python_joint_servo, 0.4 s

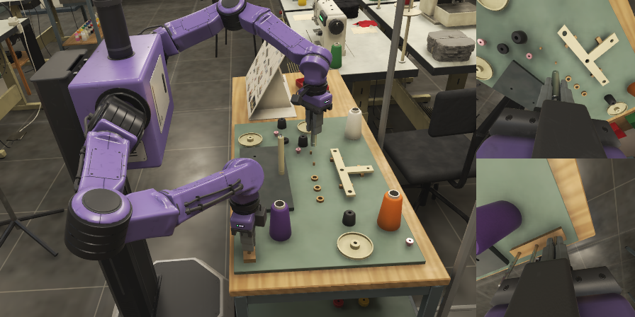R joints 139 87 19 136 50 87 -139, 333 -309 859, 0 0 -100, -28 -96 0, 7. L joints 110 15 60 78 91 85 -118, 559 53 953, 1 0 -100, 54 -84 1, 17. Torso joints 756. Base. Camera 343 -995 1589, -2 82 -57, 100 -3 -8
right.servo_j([2.429, 1.517, 0.324, 2.380, 0.869, 1.513, -2.419])
right.gripper.move(0.007)
left.servo_j([1.917, 0.260, 1.049, 1.355, 1.581, 1.478, -2.062])
left.gripper.move(0.017)
torso.move(0.756)
base.move(0.000, 0.000, 0.000)

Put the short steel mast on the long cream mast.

right.gripper.move(0.000)
left.servo_j([2.094, 0.285, 1.114, 1.482, 1.623, 1.620, -1.696])
left.gripper.move(0.000)
